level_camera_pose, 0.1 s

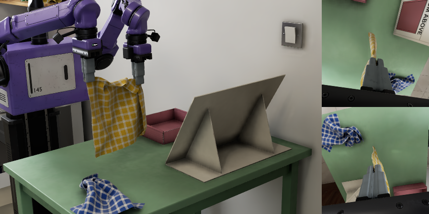R -230 364 1563, 0 100 0, -61 0 80, 2. L -85 404 1675, 0 100 0, 61 -1 -80, 3. Base. Camera 685, -1 28 96, 100 3 0
R442591641500600500439500580002 L479601669500600500561499420003 B500500500

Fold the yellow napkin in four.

R442591641500600500439499580000 L479601669500600500560500420000
